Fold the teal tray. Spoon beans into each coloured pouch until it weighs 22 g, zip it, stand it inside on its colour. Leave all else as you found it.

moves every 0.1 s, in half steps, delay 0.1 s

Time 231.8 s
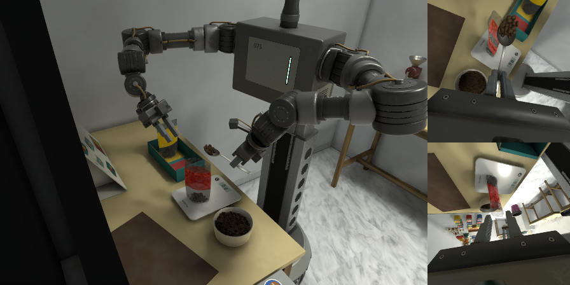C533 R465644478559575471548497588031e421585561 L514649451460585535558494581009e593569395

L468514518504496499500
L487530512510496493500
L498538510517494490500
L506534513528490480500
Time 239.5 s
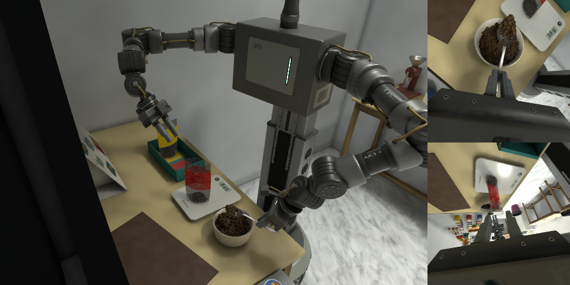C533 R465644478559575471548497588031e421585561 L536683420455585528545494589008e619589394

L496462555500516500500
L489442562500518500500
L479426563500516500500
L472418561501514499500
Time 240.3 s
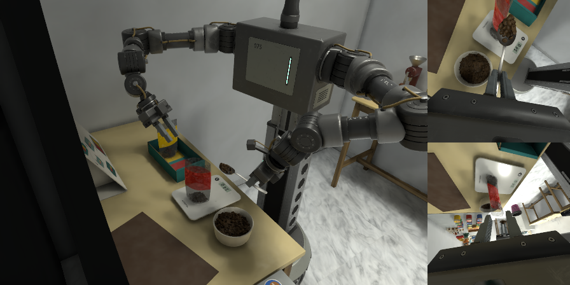C533 R465644478559575471548497588031e421585561 L527658441461585535558493581009e609577393

L431444552501500501500
L431464546501496501500
L436480539500496500500
L452498527501496499500
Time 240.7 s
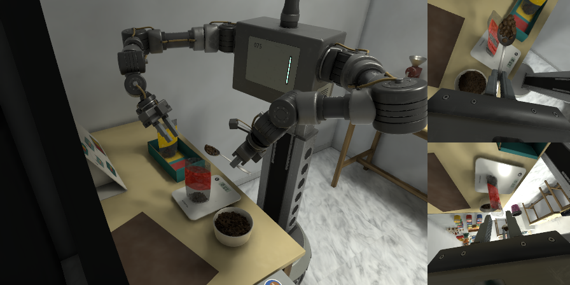C533 R465644478559575471548497588031e421584561 L514649451461585535558493581009e593569395

L468514518504496499500
L488530514510494496500
L499540511517492490500
L506534513528490480500
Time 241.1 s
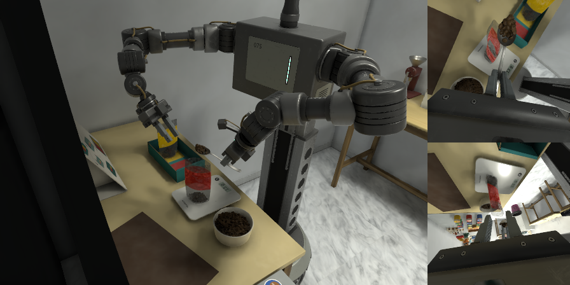C533 R465644478559575471548497588031e421584561 L509652455462584538555488583008e584571396

L506520516538488473500e497528497
L506506519544488471500e499526499
L506498519545488472500e503530497
L506496516547488471500
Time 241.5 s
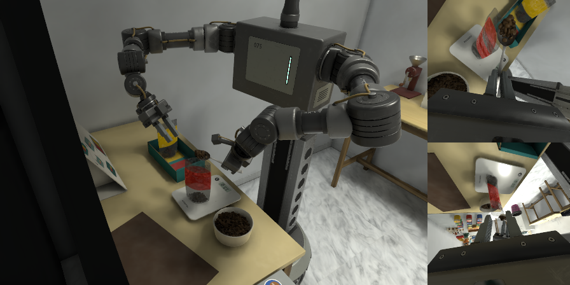C533 R465644478559575471548497588031e421584561 L510656458473578556544458580008e583577396

L504494513548486473500
L502494511548488475500
L501494510549488477500
L500494508549486480500
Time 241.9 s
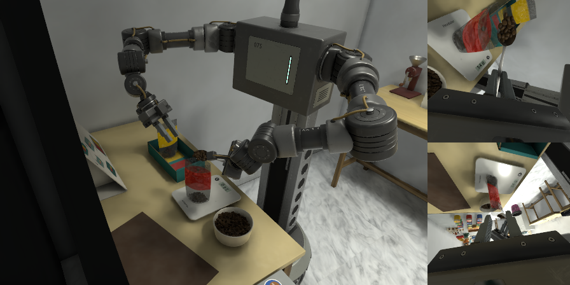C533 R465644478559575471548497588031e421584561 L510655461480560577527428564009e584586396

L500498506550484481500
L500498506552484485500
L500498506553486487500
L500498506553484490500
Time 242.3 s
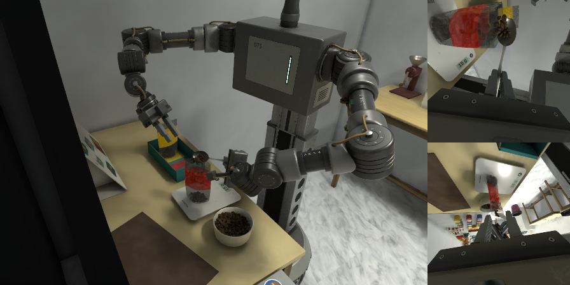C533 R465644478559575471548497588031e421584561 L510654462477533591512408537009e588599397

L498498504553484490500
L499498501549486491500
L500498500541488492500
L500498500526492496500
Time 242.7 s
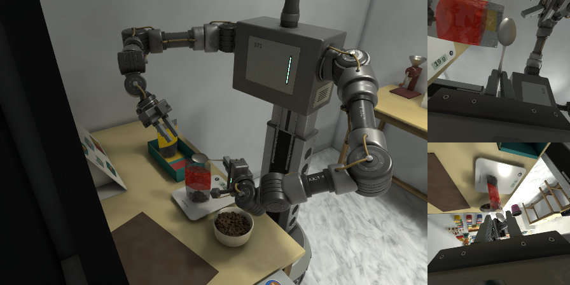C533 R465644478559575471548497588031e421584561 L510654462469503595503400504009e594615400

hold
hold
hold
hold
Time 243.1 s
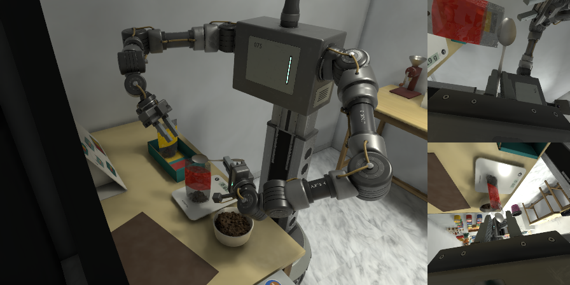C533 R465644478559575471548497588031e421584561 L510653462467496594502400496009e597621402

hold
hold
hold
L500480500486504502500
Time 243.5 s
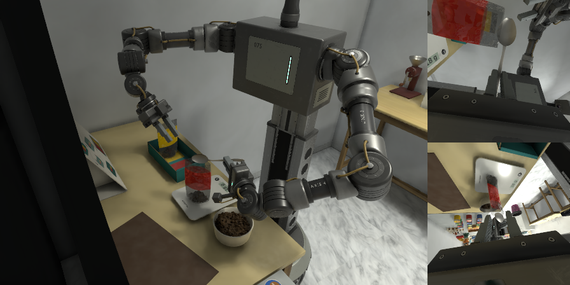C533 R465644478559575471548497588031e421584561 L510654462467496594502400496009e596621402

L500460497470510506500
L499440493456516508500
L503440489450518505500
L515452475448518499500
